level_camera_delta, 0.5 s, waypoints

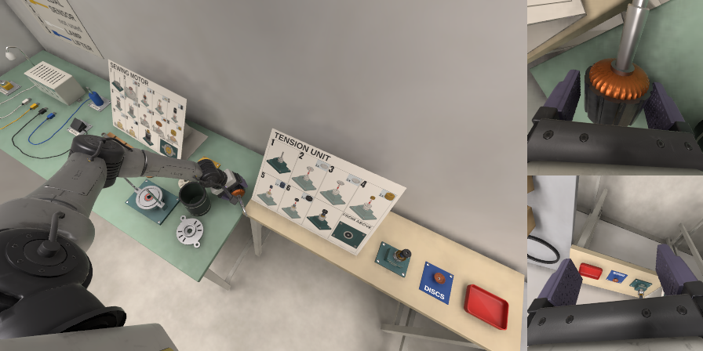R 479 623 -311, 12 98 13, -99 13 -2, 94. L -113 873 421, 44 89 9, -80 44 -41, 80. Base. Head 45 61. Camera 1731, 0 88 48, 100 0 0

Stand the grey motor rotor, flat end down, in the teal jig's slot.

R500500500 L500500500500500500478
